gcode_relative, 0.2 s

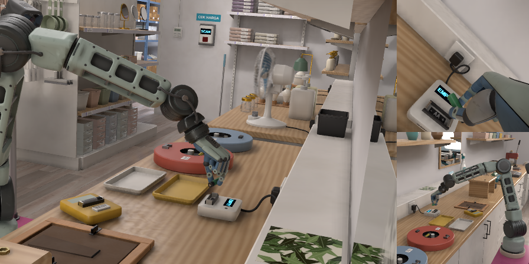R 871 43 950, 0 1 -100, 100 4 0, 2, tips 18 29 105, 13 50 106, 6 38 53, -9 36 47, -18 35 43. Camera 1156 -1060 1321, -29 93 -21, 95 31 8

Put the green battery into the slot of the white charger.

G91 G1 X0.0 Y0.2 Z0.0 A0.0 B0.0 C0.0 S0.0
